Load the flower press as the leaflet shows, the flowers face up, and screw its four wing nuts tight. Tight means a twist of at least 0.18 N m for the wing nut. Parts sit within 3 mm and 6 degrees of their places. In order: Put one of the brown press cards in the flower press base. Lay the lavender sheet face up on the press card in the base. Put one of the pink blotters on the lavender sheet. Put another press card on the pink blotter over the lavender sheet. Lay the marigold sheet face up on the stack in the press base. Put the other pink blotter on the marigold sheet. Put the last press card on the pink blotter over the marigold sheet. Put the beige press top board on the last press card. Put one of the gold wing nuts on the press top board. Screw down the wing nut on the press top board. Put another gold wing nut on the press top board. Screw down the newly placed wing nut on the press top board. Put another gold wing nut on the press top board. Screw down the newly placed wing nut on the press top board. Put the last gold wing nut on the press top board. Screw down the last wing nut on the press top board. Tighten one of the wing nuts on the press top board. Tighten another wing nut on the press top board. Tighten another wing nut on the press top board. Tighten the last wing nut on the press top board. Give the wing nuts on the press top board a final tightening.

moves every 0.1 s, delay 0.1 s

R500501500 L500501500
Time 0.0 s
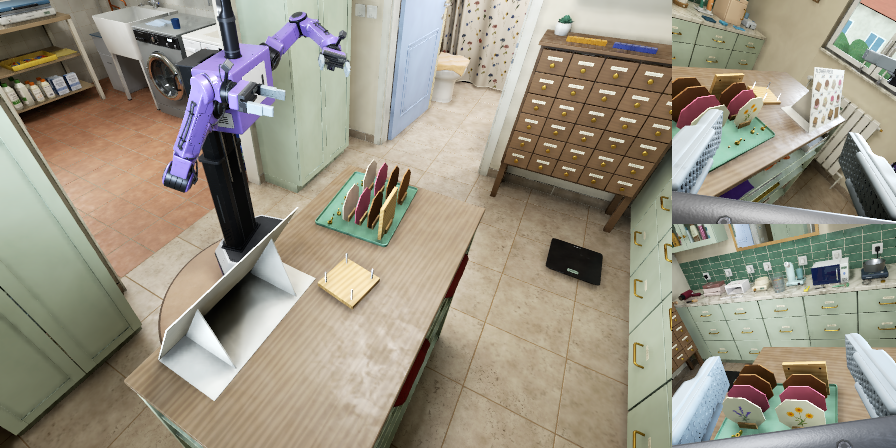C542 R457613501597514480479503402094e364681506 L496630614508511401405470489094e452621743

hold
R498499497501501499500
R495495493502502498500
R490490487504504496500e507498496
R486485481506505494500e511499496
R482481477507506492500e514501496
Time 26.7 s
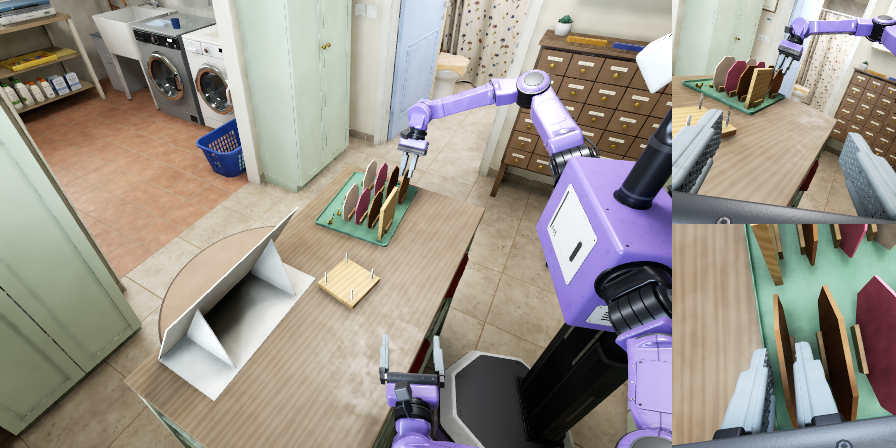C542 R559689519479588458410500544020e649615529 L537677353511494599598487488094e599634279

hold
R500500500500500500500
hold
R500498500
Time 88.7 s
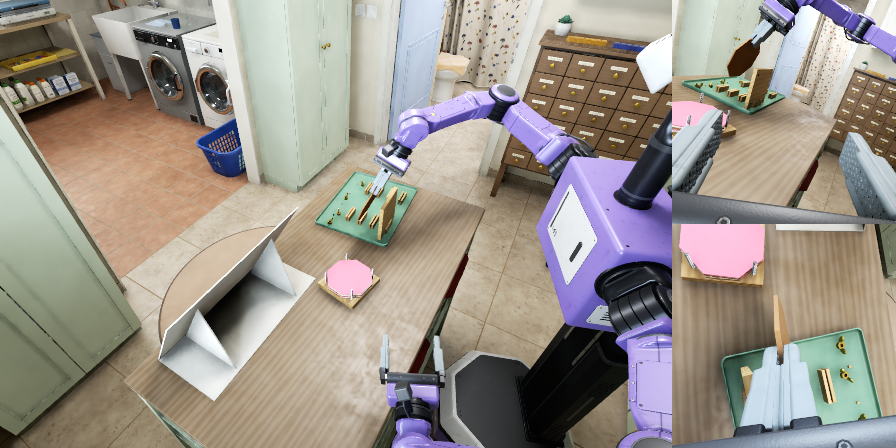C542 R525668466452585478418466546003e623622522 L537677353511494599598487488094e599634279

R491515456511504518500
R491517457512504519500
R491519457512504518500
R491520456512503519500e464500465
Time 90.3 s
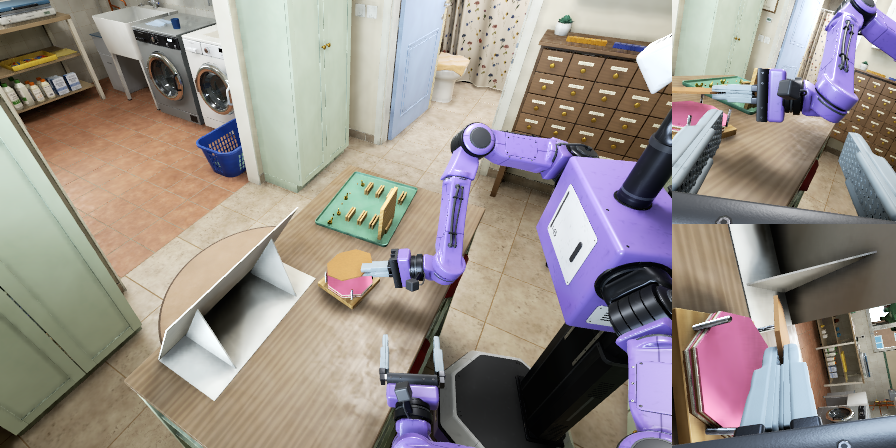C542 R515691412406527518476405520003e588626466 L537677353511494599598487488094e599634279

hold
R500506500501500501500
R501513500501500502500
R501519500502500503500
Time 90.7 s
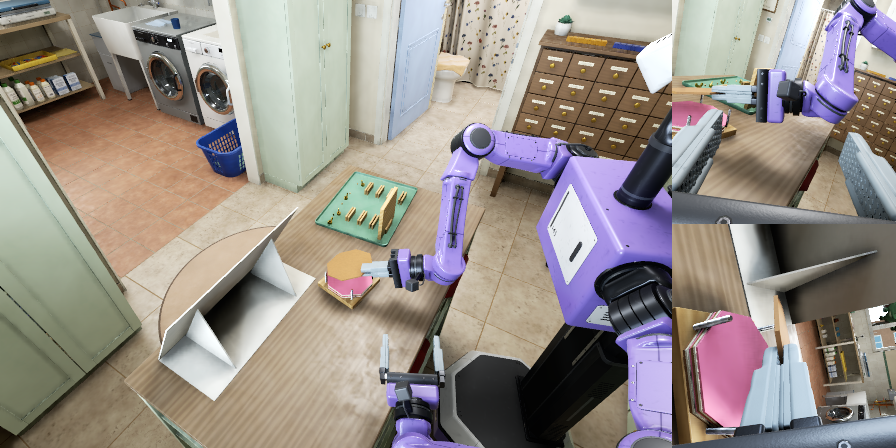C542 R515692413406527518476405519003e588626466 L537677353511494599598487488094e599634279

R501521500502500503500
R501519499504500504500
R501518499505500505500
R501515500506500507500
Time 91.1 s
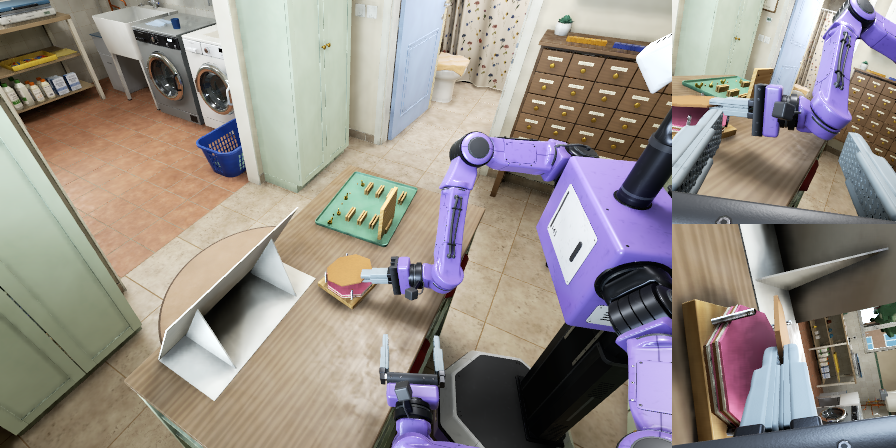C542 R515699413405523519480403517003e587630462 L537677353511494599598487488094e599634279

R501513500506500507514
R501508500504500505509
R501504500502500503500
hold
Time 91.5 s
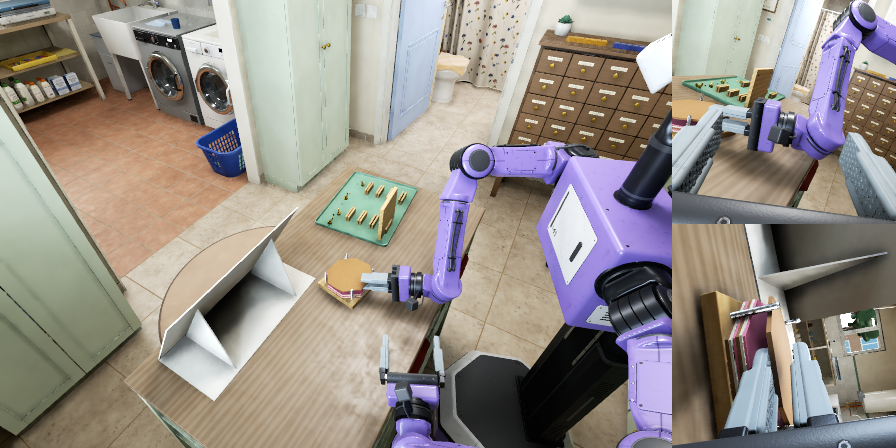C542 R516704412403514520488401510012e587635455 L537677353511494599598487488094e599634279

R500500500
hold
hold
hold
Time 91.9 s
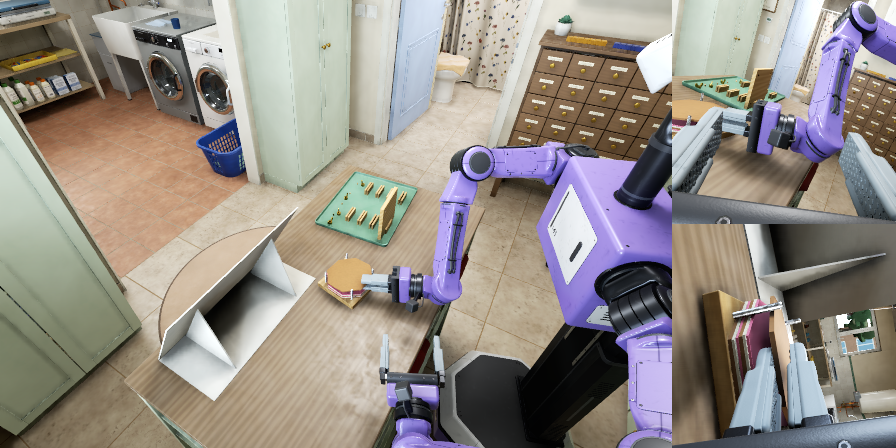C542 R516704412403513520489401510012e587635455 L537677353511494599598487488094e599634279

R506500496
R512500492
R517499488
R518496490499500498505
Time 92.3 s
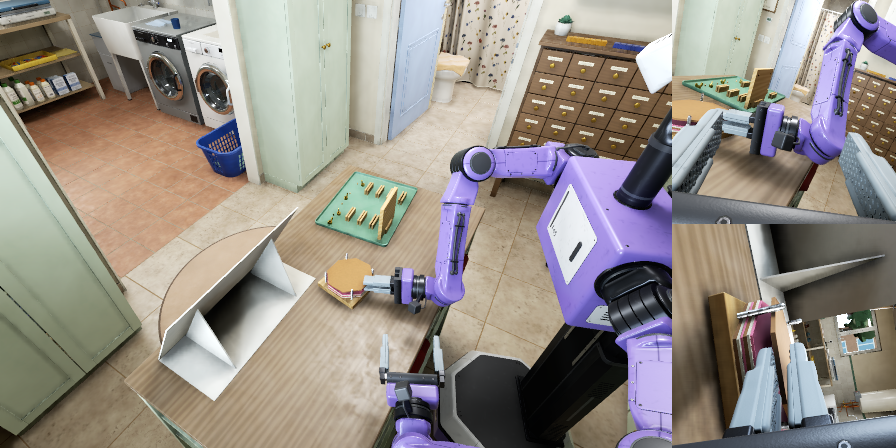C542 R519704410403513520489401510012e587634453 L537677353511494599598487488094e599634279

R516487505496499494500
R514477523493498489510e502471548
R512468540490497485500
R511463548488497483505
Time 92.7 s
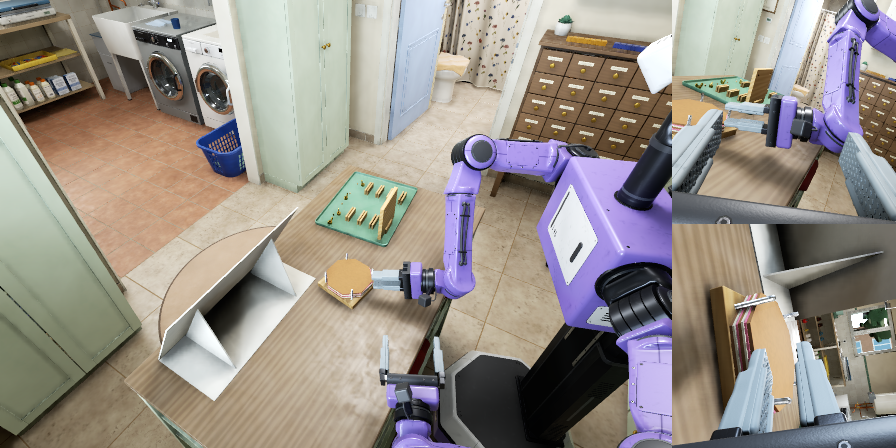C542 R524699413404522518480403514022e588629459 L537677352511493599598487488094e599634279

R511461550487497482500
R512461549487497482500
R513464549487497482500
R513468549487497482504
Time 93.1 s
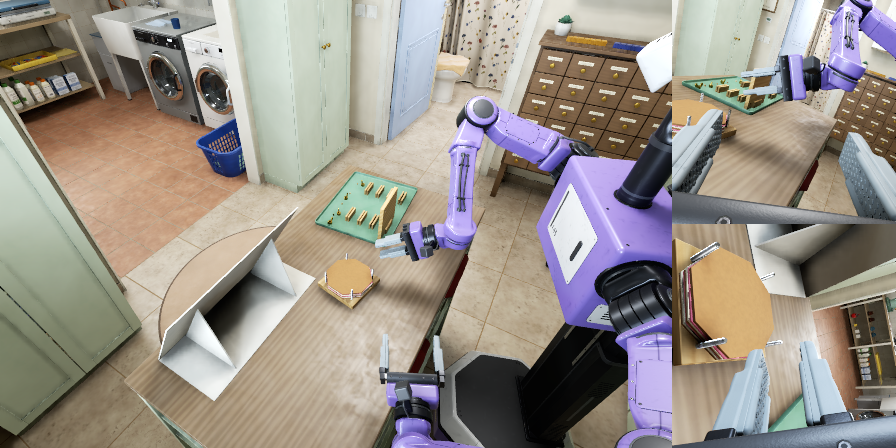C542 R528686430411544510459413527027e596618489 L537677353511494599598487488094e599634279

R513473550487496481500
R514478550487496481500
R514483550487496481500
R515488550487497481504
